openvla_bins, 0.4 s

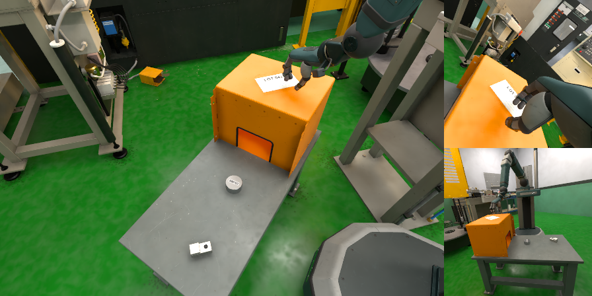R 212 -199 733, -6 52 85, -50 -75 42, 29, tips 15 25 124, 21 68 125, 4 69 125. Camera 722, -4 -65 -76

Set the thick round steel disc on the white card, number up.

130 114 102 126 129 128 75 128 128 128 128 128 128 128 128 128
